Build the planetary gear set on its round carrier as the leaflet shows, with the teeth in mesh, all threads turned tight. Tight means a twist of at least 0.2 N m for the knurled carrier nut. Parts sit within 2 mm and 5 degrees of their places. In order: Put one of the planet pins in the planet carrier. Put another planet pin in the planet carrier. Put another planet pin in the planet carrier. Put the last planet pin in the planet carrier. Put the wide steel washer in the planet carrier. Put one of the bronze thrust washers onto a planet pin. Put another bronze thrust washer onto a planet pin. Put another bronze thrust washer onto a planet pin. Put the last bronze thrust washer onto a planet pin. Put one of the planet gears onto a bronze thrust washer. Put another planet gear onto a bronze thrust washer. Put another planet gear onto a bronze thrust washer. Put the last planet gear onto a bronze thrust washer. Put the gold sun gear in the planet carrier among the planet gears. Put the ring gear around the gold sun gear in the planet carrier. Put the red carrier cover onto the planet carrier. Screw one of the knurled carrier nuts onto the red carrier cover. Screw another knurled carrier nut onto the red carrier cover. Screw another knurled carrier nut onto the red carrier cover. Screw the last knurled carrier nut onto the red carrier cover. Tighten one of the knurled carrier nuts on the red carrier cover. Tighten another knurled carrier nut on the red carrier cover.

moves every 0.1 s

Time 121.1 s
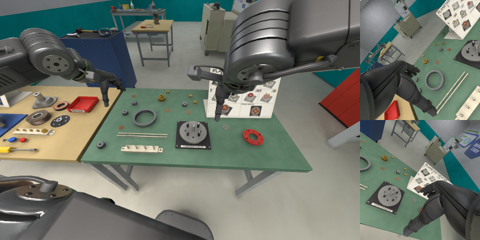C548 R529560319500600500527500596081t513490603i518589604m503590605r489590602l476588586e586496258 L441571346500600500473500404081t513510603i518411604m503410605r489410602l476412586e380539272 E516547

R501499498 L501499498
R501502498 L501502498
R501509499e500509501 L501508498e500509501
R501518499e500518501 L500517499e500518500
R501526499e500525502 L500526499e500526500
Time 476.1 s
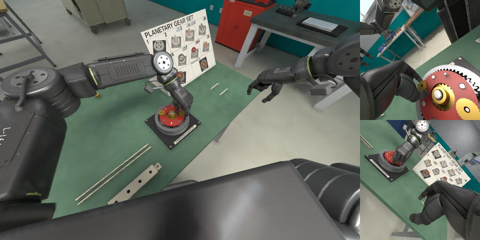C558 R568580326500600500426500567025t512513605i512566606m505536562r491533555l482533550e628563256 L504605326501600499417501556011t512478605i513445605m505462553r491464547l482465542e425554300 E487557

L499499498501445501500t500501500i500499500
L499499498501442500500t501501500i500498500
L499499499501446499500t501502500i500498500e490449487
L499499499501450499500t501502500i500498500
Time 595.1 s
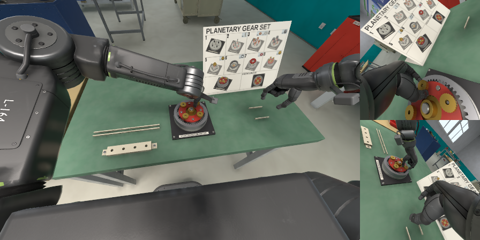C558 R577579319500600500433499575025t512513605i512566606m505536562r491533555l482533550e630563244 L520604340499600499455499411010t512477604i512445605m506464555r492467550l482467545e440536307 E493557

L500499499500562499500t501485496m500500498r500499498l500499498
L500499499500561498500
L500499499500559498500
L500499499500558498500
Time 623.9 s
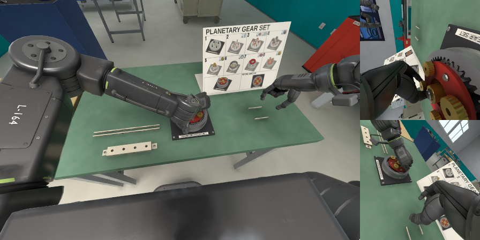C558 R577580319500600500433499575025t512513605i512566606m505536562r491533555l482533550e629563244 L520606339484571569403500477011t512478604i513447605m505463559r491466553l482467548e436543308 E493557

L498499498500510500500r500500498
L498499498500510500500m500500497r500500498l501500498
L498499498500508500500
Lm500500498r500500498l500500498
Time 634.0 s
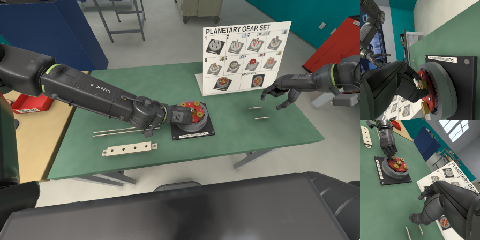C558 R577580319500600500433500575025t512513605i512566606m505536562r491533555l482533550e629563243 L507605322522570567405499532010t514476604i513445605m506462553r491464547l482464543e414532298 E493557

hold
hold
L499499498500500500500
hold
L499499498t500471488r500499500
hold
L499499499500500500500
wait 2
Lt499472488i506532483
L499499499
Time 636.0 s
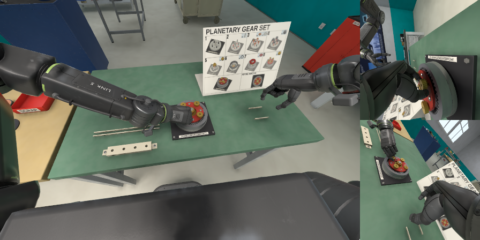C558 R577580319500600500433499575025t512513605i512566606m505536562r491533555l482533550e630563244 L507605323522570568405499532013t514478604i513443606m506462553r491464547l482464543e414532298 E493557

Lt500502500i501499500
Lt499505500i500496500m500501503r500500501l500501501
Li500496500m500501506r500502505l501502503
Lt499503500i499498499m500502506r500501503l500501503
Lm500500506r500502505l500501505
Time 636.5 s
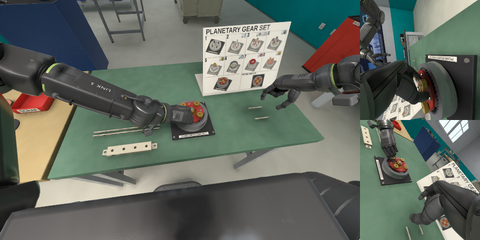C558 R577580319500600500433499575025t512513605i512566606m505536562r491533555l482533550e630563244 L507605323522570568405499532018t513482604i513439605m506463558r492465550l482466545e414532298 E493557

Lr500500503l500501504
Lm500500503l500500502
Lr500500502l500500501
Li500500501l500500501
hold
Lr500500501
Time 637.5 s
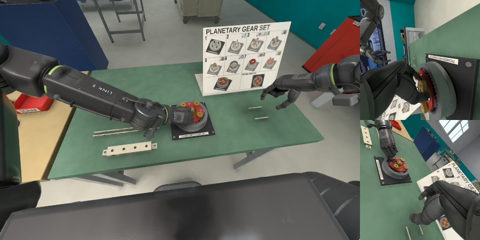C558 R577580319500600500433499575025t512513605i512566606m505536562r491533555l482533550e630563244 L507605322516571569403500523018t513482604i512439606m506464562r492466555l482467550e415533299 E493557

L502499497500480500500
L502499498500480500500
L501499498500479500500e523503510
L501500499500479500500
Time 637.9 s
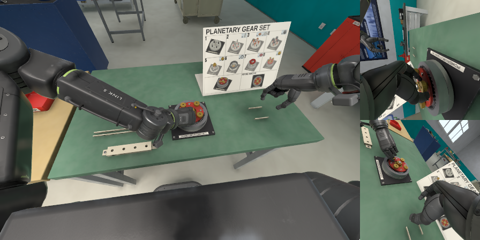C558 R577580319500600500433500575025t512513605i512566606m505536562r491533555l482533550e629563244 L507605322499571570400500499018t513482604i512439606m506464562r492466555l482467550e421535302 E493557

L502499499501479500500
L502499499501479500500
L501499499501482500500
hold
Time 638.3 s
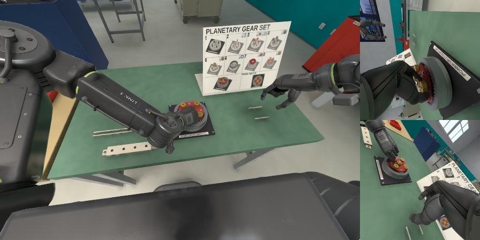C558 R577580319500600500433500575025t512513605i512566606m505536562r491533555l482533550e629563244 L507605322482571568404500474018t513482604i512439606m506464562r492466555l482467550e430537306 E493557

hold
hold
hold
L500500499
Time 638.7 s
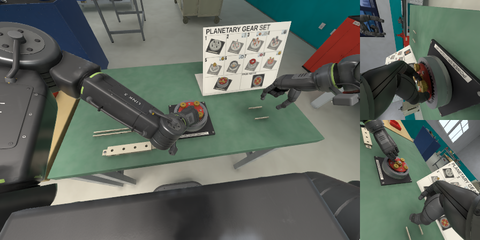C558 R577580319500600500433500575025t512513605i512566606m505536562r491533555l482533550e630563244 L507605322479571568405500470018t513482604i512439606m506464562r492466555l482467550e431537306 E493557

hold
hold
L500500499
Lt500496501i500507500
hold
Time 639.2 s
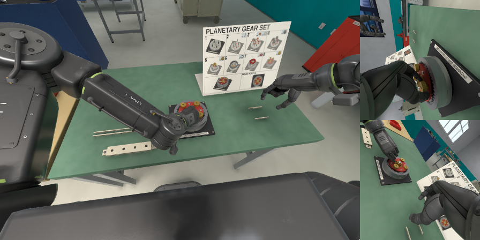C558 R577580319500600500433499575025t512513605i512566606m505536562r491533555l482533550e629563244 L508605322479571568405500470016t513481605i512442606m506464562r492466555l482467550e431538306 E493557

Lt500496500i501508499
Lt500500499i501508500
Lt500493498i501508498
Lt502480494i503519493m500500498r500500498l500500498
Lt503469489i505528486m500500497
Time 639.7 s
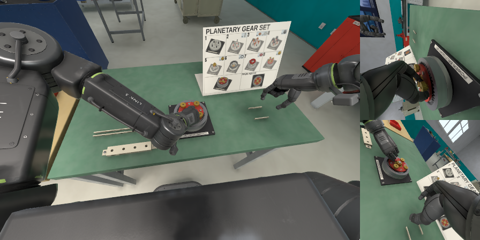C558 R577580319500600500433499575025t512513605i512566606m505536562r491533555l482533550e629563244 L508605322479571568405500470012t513480604i513447606m506464562r492466555l482467550e431538306 E493557

Lt504466486i506530484r500500498
L499499499500501500500i506530484m500500497r500500498l501500498
L499499499500505501500m500500497r500500498
L498499499500508501500r500500498l501500498
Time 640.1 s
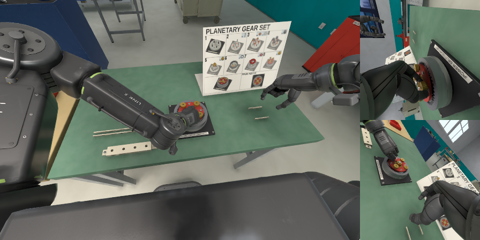C558 R577580319500600500433499575025t512513605i512566606m505536562r491533555l482533550e629563244 L508605322480571568404500472011t512479604i513447605m506464558r492466552l483467547e431537306 E493557

L498499499500510500500m500500497r500500498l500500498
L498499499500509500500e489495496
L498499499500506500500m500500497r500500498l500500498
hold
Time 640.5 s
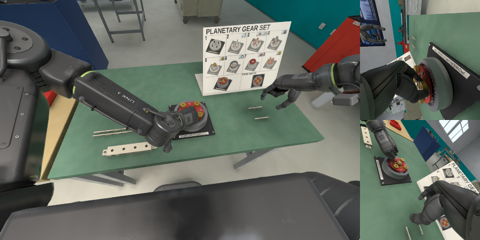C558 R577580319500600500433499575025t512513605i512566606m505536562r491533555l482533550e630563244 L508605322487570570402499482010t514478604i513447605m506464555r492466550l482467545e427536305 E493557

Lm500499498r500500498
hold
hold
L499500499500506499500
L498500499500511499500
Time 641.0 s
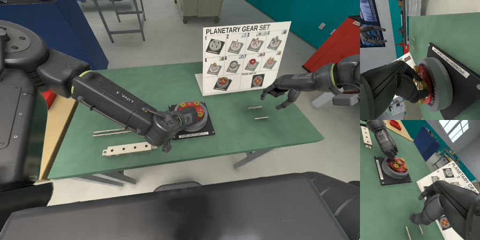C558 R577580319500600500433499575025t512513605i512566606m505536562r491533555l482533550e629563244 L508605322488571570401499484011t514478604i513447605m506463553r492466548l482467544e426536305 E493557

L498499499500515500500
L498499499500515500500
Lt501469487r500499499l500499499
L499500499
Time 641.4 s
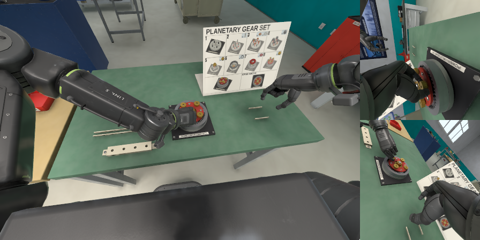C558 R577580319500600500433499575025t512513605i512566606m505536562r491533555l482533550e630563244 L508605322500571571400499500010t516477604i513447605m506463553r492466548l482467544e421535302 E493557

hold
hold
hold
L499500499500506499500t499470487i507531483r499499499l500499500
L499500499500510500500
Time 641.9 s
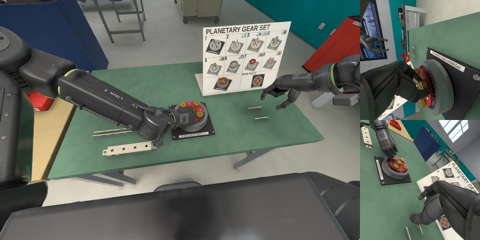C558 R577580319500600500433499575025t512513605i512566606m505536562r491533555l482533550e629563244 L508605322501571571400499502010t516478604i513447605m506463553r492465547l482466543e420535302 E493557

L498500499500509500500
hold
L499500499500502499500
hold
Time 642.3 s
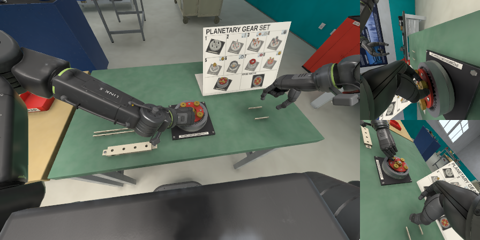C558 R577580319500600500433499575025t512513605i512566606m505536562r491533555l482533550e630563244 L507605322506571570400499510010t516477604i513446606m506463553r491464547l482465543e418534301 E493557

Lt498470488
Lt498477492i505525489
L500500499500501500500t499492498i502509497
Lt500501500i500499500
Lt500501500i500499500
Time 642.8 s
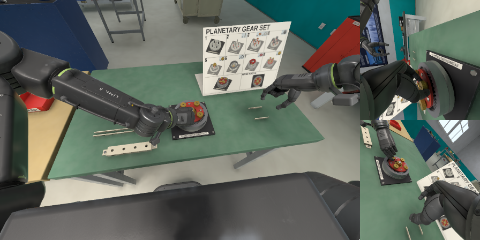C558 R577580319500600500433499575025t512513605i512566606m505536562r491533555l482533550e630563244 L507605322507571570401499510012t516478604i513445606m506463553r491464547l482465543e418535301 E493557

Lt500501500i500498500
Lt500502500i500498500
Lt499504500i500494500m500500501r500501501l500501501
Lt498504500i500496500m500501505r500502503l500500502
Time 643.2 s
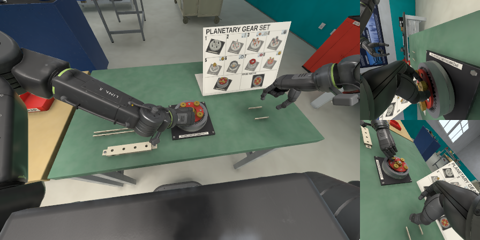C558 R577580319500600500433499575025t512513605i512566606m505536562r491533555l482533550e630563244 L508605322507571570401500511018t516482604i512441606m506463553r491465547l482465543e418535301 E493557

Lt497502500m500501506r500501505l500502504
Lt498499500m499501506l500501503
Lm499500505r500500502l501502503
Lr500500502l501501503
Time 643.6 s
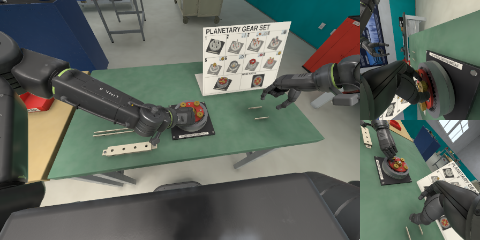C558 R577580319500600500433499575025t512513605i512566606m505536562r491533555l482533550e630563244 L508605322507571570401500511018t513482604i513439606m505464561r491466552l482467547e417535301 E493557

hold
Lt499500500r500500502
Lr500500502l500500501
hold
L499498499e502495500
L499491499r500500501
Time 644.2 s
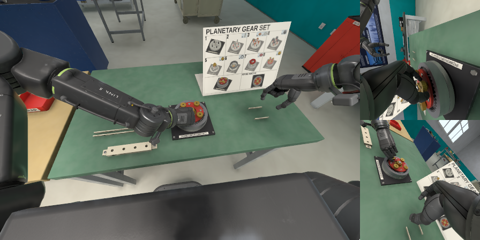C558 R577580319500600500433499575025t512513605i512566606m505536562r491533555l482533550e630563244 L507605322507571570401500511018t513482604i513439606m505464562r491466555l482468550e418534301 E493557

L500483499
L500482501500496500500
L500486504500491500500
L499492508500486500500
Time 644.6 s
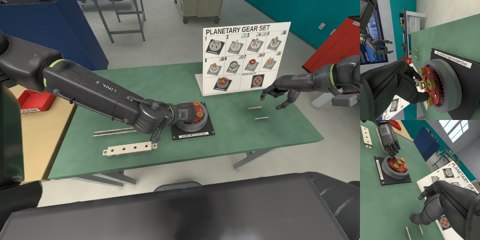C558 R577580319500600500433499575025t512513605i512566606m505536562r491533555l482533550e630563244 L508600323503571570400500504018t512482604i513439606m505464562r491466555l482468550e419529300 E493557

L499496510500482500500
L500498511501479500500
L500499511501478500500e524501509
L500499511501478500500e527500508
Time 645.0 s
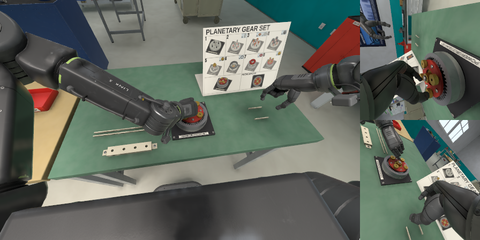C558 R577580319500600500433500575025t512513605i512566606m505536562r491533555l482533550e629563244 L507600327485571569402500480018t512482604i513439606m505464562r491466555l482468550e425529302 E493557

L500499512500478500500e527500507
L500499512500478500500e526502507
L500499512501478500500e526503507
L500499512501478500500e527503506
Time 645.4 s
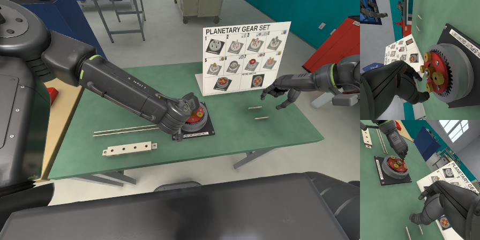C558 R577580319500600500433500575025t512513605i512566606m505536562r491533555l482533550e629563244 L506600332467571562411500454018t512482604i513439606m505464562r491466555l482468550e434530305 E493557

L500499512501478500500e530497503
L500500512500478500500e533491500
L500501511500479500500e532490499
L500504508500484500500
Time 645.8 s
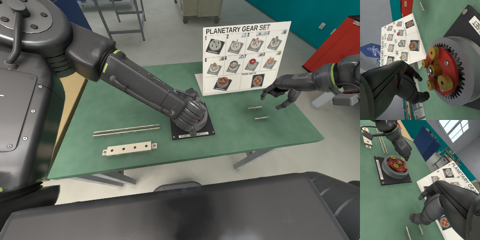C558 R577580319500600500433499575025t512513605i512566606m505536562r491533555l482533550e629563244 L506600336452571552426500433018t512482604i513439606m505464562r491466555l482468550e444527305 E493557

L499509505501490500500
L499514503501495500500
L499516501
L499511500
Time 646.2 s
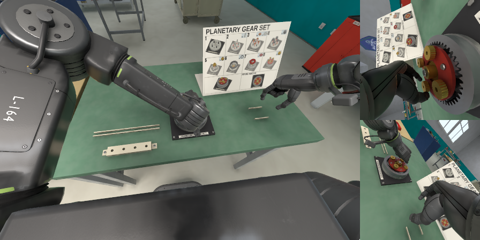C558 R577580319500600500433500575025t512513605i512566606m505536562r491533555l482533550e629563244 L506605337449571549431500428018t512482604i513439606m505464562r491466555l482468550e449530306 E493557

hold
L499501498
hold
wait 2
Lt500498500i500505499
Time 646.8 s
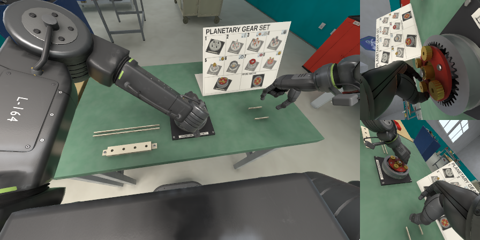C558 R577580319500600500433499575025t512513605i512566606m505536562r491533555l482533550e629563244 L506605337449571549431500428018t512482604i513439606m505464562r491466555l482468550e449531307 E493557

Lt500496500i500507499
Li500506500
Lt500499500i500504500
Lt500501500i500504500
Lt501489498i502511497r500500499
L498500499t502477493i503521492m500500498r500500497l501499498
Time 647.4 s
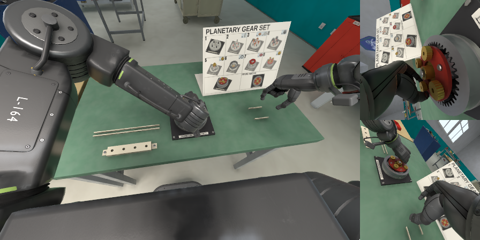C558 R577580319500600500433499575025t512513605i512566606m505536562r491533555l482533550e629563244 L506605337449571549431500428013t513480604i513446605m505464562r491466555l482468550e449531307 E493557

L498500499t504467487i506529486m500500497
L498499499500501500500t503469487
L499499499500506500500t503469487i506530485m500500497r500500498l500500498e497494498
L498499498500511500500r500500498
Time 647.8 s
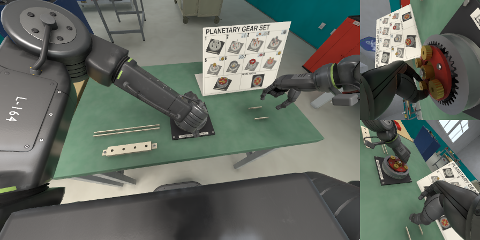C558 R577580319500600500433499575025t512513605i512566606m505536562r491533555l482533550e629563244 L506605337450571550429500429010t513478604i513446605m505464559r491466552l482467547e449531307 E493557

L498500498500514500500m500500497r500500498l500500498
L498500498500514500500
L498500499500510500500m500500497r500500498l500499498
hold
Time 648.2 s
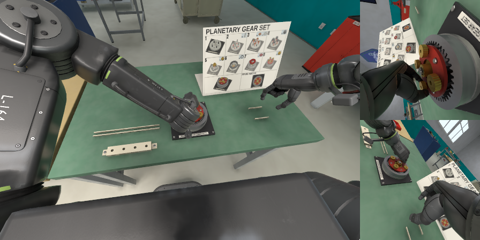C558 R577580319500600500433499575025t512513605i512566606m505536562r491533555l482533550e629563244 L506605337458570557419500441010t514477604i513446605m505464556r492466550l482466545e444529306 E493557

L499500499500502500500
Lm500499498r500499498l500499498
hold
L499499499500501500500
L499499499500504500500
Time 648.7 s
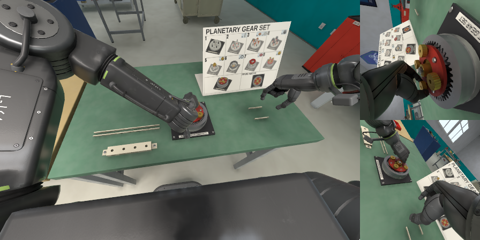C558 R577580319500600500433499575025t512513605i512566606m505536562r491533555l482533550e629563244 L506605337459570558418499442010t514477604i513446605m505463553r492465548l482465543e444529306 E493557

L499500499500507500500t501469487r500499499
L498500499500510499500
L498500499500510499500e485502499
L498500499500508500500
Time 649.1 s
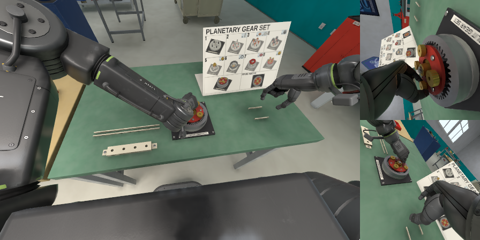C558 R577580319500600500433499575025t512513605i512566606m505536562r491533555l482533550e629563244 L506605337465571561413500451010t514478604i513446605m505463553r492464547l482465543e440529305 E493557

hold
hold
hold
hold
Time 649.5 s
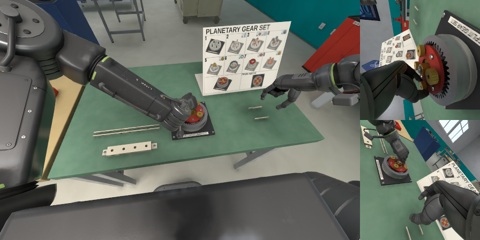C558 R577580319500600500433499575025t512513605i512566606m505536562r491533555l482533550e629563244 L506605337467571563411499454010t514477604i513446605m505463553r492464547l482465543e438529305 E493557

L499500499500506500500e487509501
L498500499500512500500e475516501
L497500499500516499500e467518499
L497499499500516499500e468517497
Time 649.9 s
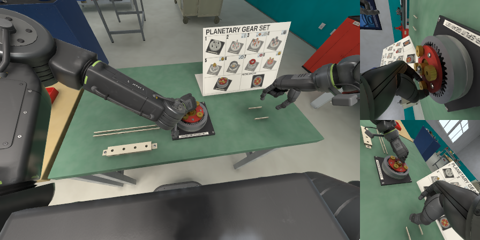C558 R577580319500600500433499575025t512513605i512566606m505536562r491533555l482533550e630563244 L506606337475571566406499466010t514477604i513446605m505463553r492464547l482465543e432533305 E493557

L498499499500512499500
hold
hold
Lt499470487i506532483
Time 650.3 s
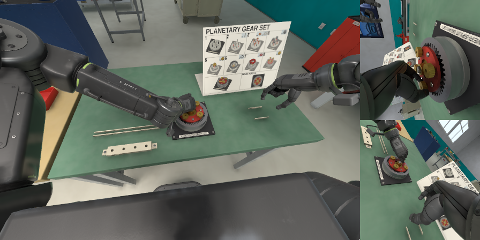C558 R577580319500600500433499575025t512513605i512566606m505536562r491533555l482533550e629563244 L506605337481571568404500473010t514477604i513446605m505463553r492464547l482465543e427535305 E493557

L499500501
L499500500
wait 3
Lt500474490i504526487
Lt500489497i502512496
Lt500501500i500499500
Lt500501500i500499500
